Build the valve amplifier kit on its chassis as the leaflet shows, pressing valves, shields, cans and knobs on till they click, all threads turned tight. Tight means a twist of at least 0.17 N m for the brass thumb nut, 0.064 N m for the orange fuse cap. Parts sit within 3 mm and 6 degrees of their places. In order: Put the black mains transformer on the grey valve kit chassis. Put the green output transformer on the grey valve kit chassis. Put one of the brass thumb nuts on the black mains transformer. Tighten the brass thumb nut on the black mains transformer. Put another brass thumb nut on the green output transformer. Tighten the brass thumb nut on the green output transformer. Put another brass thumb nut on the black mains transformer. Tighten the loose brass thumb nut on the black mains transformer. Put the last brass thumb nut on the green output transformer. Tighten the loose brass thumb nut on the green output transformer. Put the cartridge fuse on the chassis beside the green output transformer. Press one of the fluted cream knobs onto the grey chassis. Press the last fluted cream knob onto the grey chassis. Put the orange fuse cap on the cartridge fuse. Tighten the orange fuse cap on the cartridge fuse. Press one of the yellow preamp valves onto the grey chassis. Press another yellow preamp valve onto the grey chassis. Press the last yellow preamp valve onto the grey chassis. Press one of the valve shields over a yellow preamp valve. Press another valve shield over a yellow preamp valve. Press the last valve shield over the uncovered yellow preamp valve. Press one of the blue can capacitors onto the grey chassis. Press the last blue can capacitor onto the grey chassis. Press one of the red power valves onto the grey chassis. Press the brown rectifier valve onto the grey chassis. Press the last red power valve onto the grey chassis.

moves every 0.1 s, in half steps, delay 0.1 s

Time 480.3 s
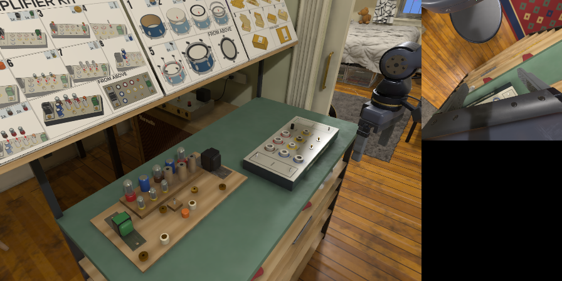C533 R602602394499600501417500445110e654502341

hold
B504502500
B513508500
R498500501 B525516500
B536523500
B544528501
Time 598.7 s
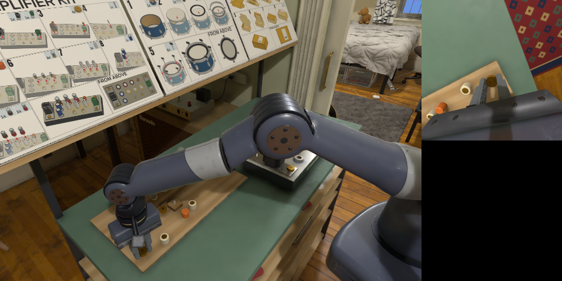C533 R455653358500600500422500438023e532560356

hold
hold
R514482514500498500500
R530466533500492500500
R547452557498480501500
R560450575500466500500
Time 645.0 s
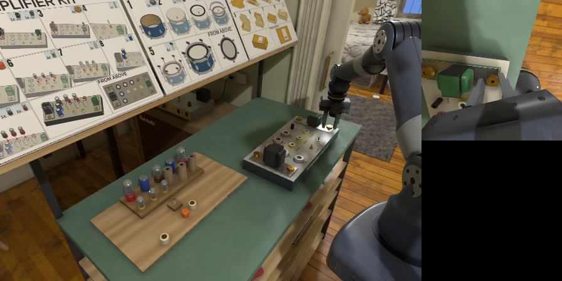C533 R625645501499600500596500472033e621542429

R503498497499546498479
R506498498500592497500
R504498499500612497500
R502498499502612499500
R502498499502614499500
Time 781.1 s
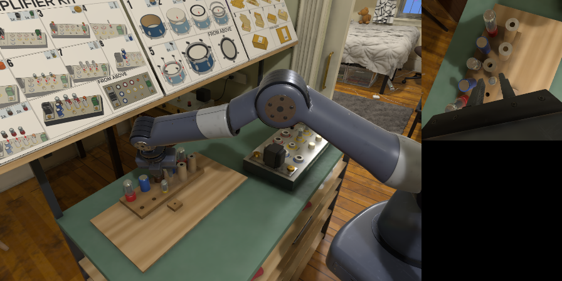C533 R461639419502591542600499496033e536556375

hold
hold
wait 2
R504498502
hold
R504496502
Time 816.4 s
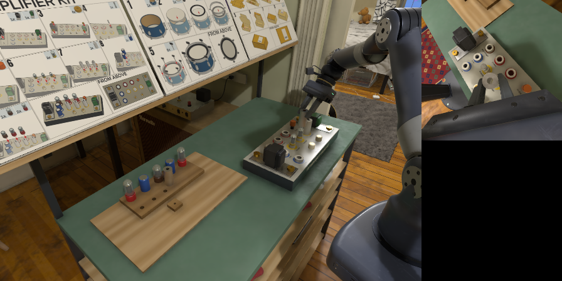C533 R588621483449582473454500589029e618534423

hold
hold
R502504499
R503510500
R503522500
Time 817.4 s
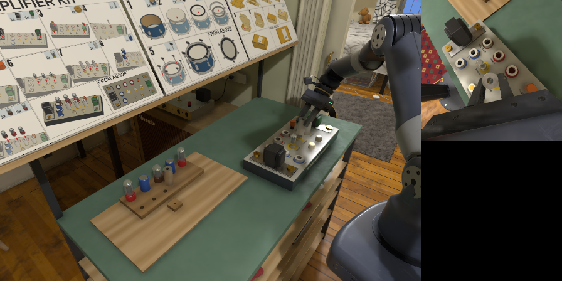C533 R588631483449582473454500589029e618538427

hold
R502502499
hold
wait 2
R500500497
R500504497
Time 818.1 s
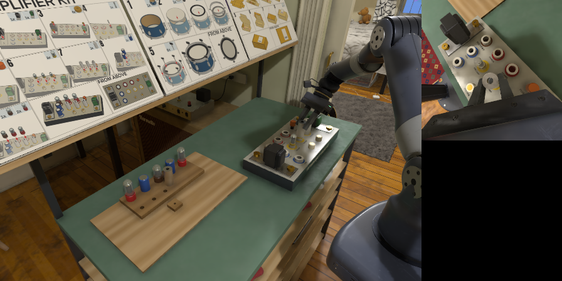C533 R588633483449582474455500589029e618539427

R500508497
R500510500
R500510500
R500510497
R500498497
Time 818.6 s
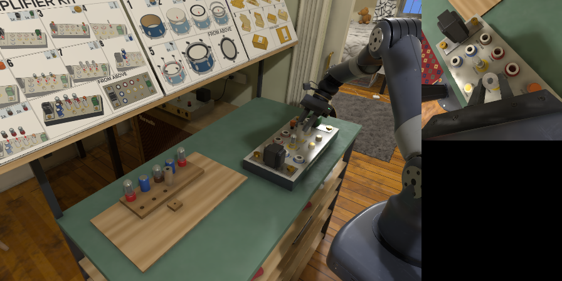C533 R588636483449582474455500589029e618540428

hold
hold
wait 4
R503498500
R504500502
R501500502
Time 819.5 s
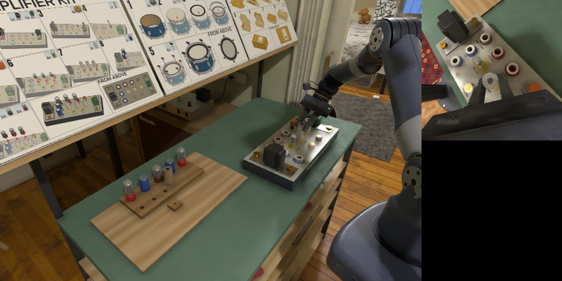C533 R588636483449582474455500589029e618540428

hold
R499500498
hold
R500500497
R503498497
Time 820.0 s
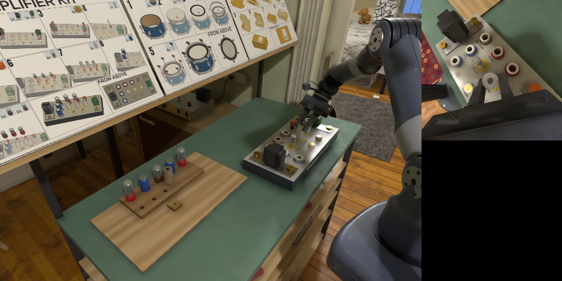C533 R588636483449582474455500589029e618540428

hold
R503498500
R501500502
R500500503
R498500501
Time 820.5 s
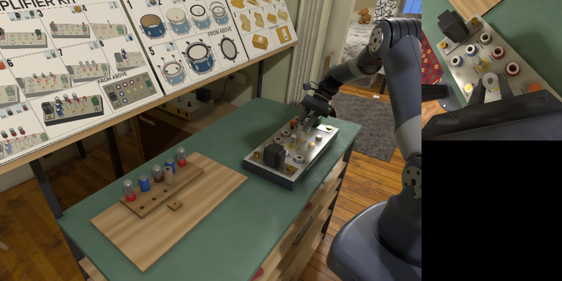C533 R588636483449582473454500589029e618540428

R499500498
hold
R502502499
R502506499
R502510499
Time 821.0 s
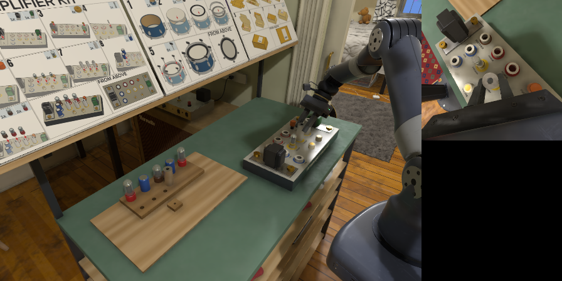C533 R588636483449582474455500589029e618540428

R502510499
R502510499
R502514499
R500518500
R500500500500500500500
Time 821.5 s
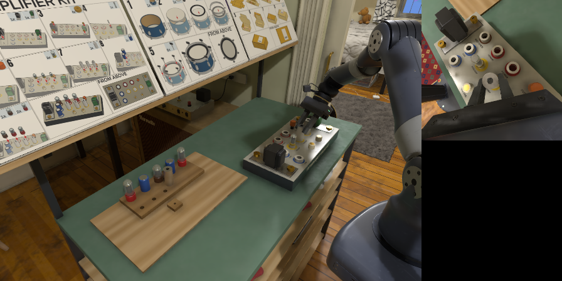C533 R588638483448581474455500589029e618541429

hold
hold
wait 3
R501496502502500499500
R501494502
hold
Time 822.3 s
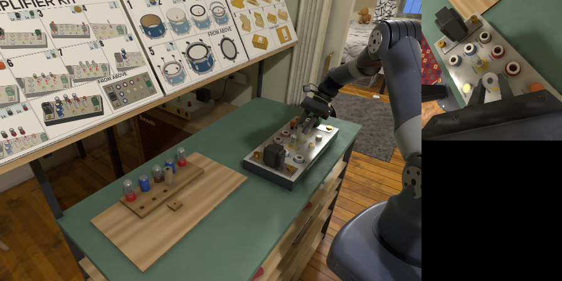C533 R588638483449582474454500589029e618541429

R501494502500500500500
hold
hold
R502498499
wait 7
R502498499500500500513
hold
hold
hold
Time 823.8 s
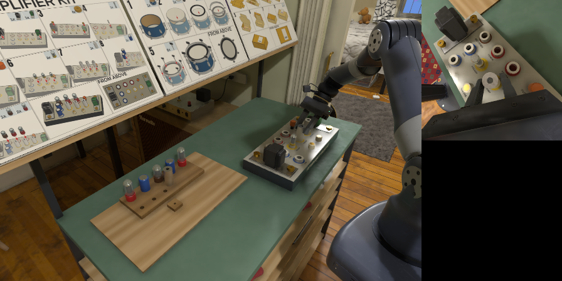C533 R588638483449582474454500589042e618541429

R499496498
R499484498
R497470497
R485460492498500501500
R463456481497500505500
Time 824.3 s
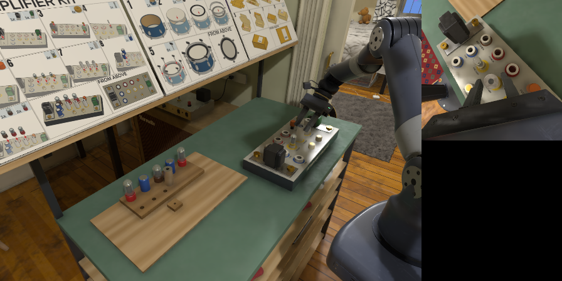C533 R588634483449582474454500589042e618539428

R429460465495502509500
R402468451493504514500
R384478443492504515500
R379486439492504515500
R378494441493504516500
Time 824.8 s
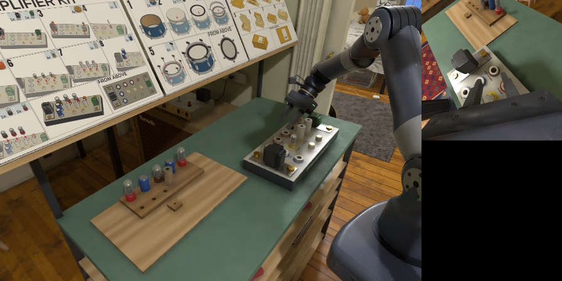C533 R564626472440574471457501590042e610532422

R379498442494504515500
R380500444495504512500
R379502442495504512500
R379506442496506511500
R380508444496506508500
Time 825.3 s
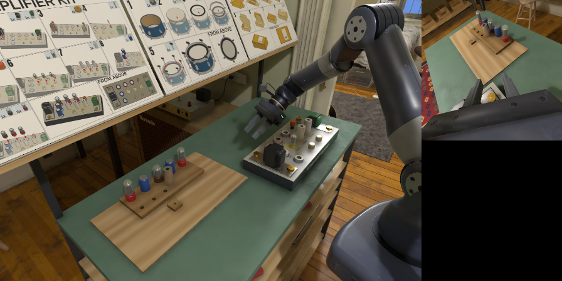C533 R531626456431565469460500591042e595530417

R381510445498506504500
R381510448500508503500
R380512449501508502500
R380514449502508499500
R381516451503510497500
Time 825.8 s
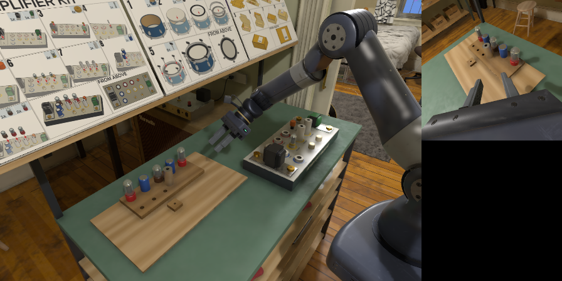C533 R498629442427563473465501594042e578532410

R381516451503510495500
R385518453504510492500
R394516458504510489500
R419512469505508491500
R444508479505506493500
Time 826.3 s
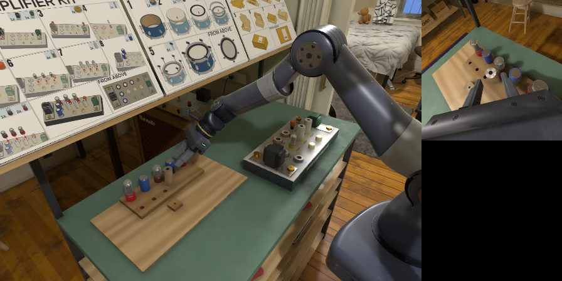C533 R467634430430569480473501596042e561539401

R471502490
R493500498500502500500
hold
hold
hold
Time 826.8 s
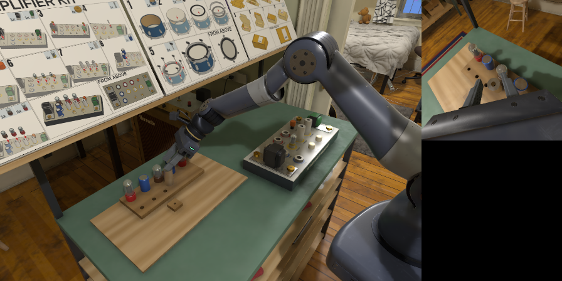C533 R462635428431571483476500597042e556542399

hold
R506496501
hold
hold
R503498500
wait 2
R503504497
R502514496
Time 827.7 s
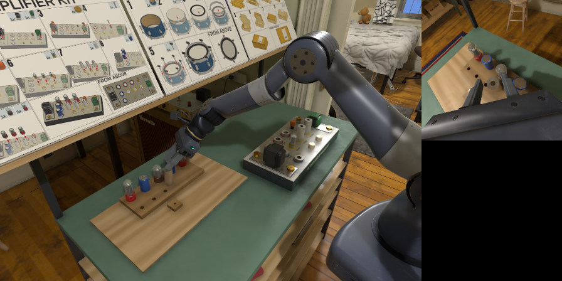C533 R462635428431571483476500597042e556541399

R502528496
R502536499
R503538500
R503530500
R504518499
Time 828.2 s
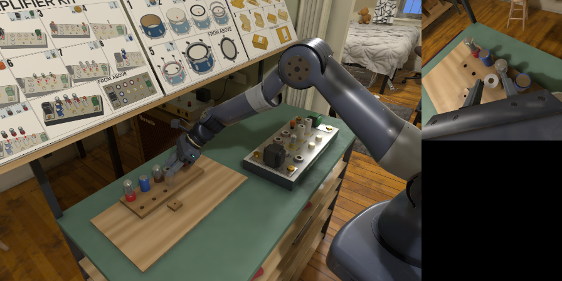C533 R462642428431571483476500597042e554546400

hold
hold
hold
R502498499500500500475
hold
hold
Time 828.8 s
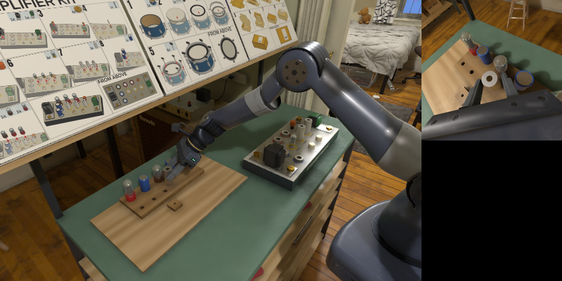C533 R462645428431571483476500597037e553547401

hold
hold
R503490500
R503482500
R503474500
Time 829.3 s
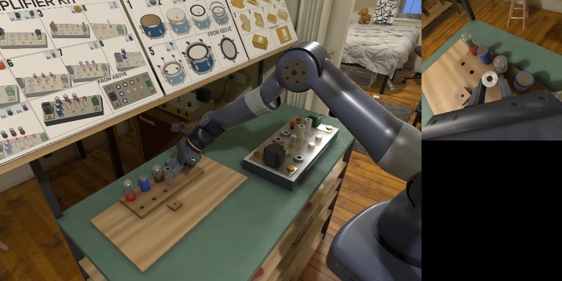C533 R462645428431571483476500597029e553547401

R504472499
R503478497
R502488499
hold
hold
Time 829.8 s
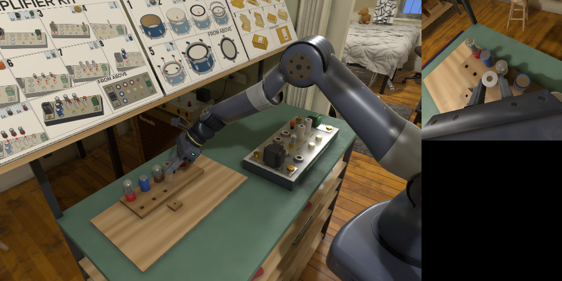C533 R462640428431571483476500597029e555544399

R506496501
R521484503
R542468509
R571454514500498500500
R598450515500496500500
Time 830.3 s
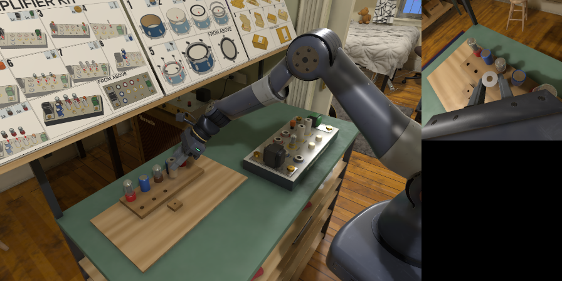C533 R470634430431571483475500597029e561537399

R615450513500494500500
R622454513499494498500
R625458516499494498500
R626462517500494500500
R628466519500492500500
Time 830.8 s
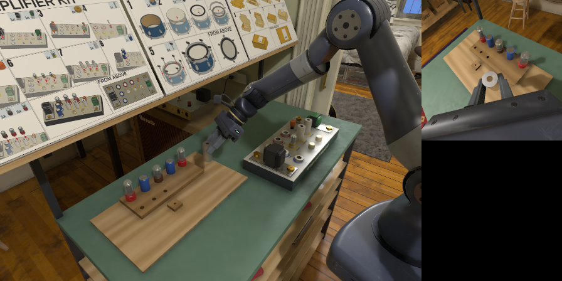C533 R499623433432571480471500596029e577524399

R629468520499492498500
R627470524499492498500
R627472530500492500500
R624474540500490500500
R622476547499490498500
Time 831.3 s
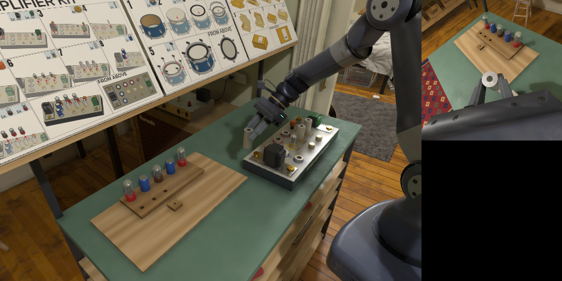C533 R533615440433570476465499594029e595516398

R620480556499490498500
R615484563499492498500
R610490572500492500500
R605498579500490500500
R592516579500490500500
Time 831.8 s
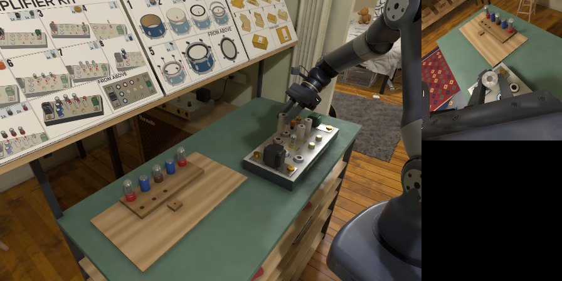C533 R566611459436570469457500590029e611520409

R576532572500492500500
R549542550
R525544526502498499500
R509532508
R503516500
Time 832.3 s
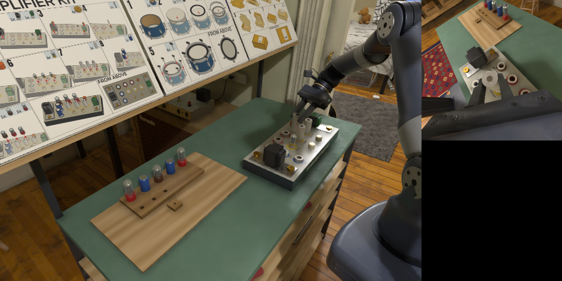C533 R578620471437571467453500588029e616531421

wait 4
R499498498
hold
R497500497
hold
hold
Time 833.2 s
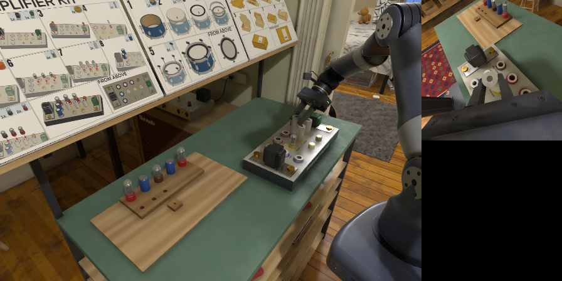C533 R577621470438571467453500588029e616531421

R502498499
hold
R502504499
R503510497
R502520496
R500530497
R500540497
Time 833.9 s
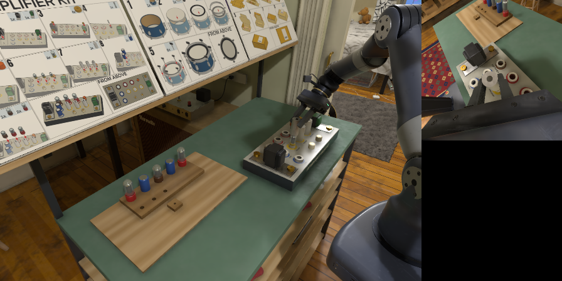C533 R578625470438571467453500588029e616533422

R502542499
R502534499
R500520500
R499510498
hold
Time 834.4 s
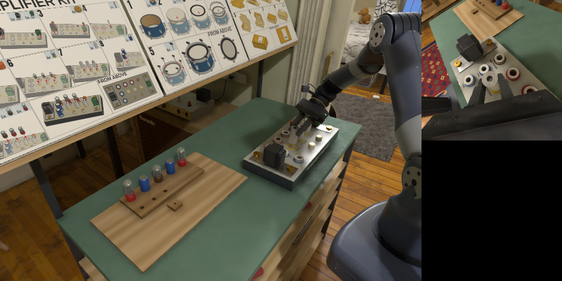C533 R578633471438571467453500588029e616536426

hold
hold
R502500499
R503502497
R502506496
R500508497
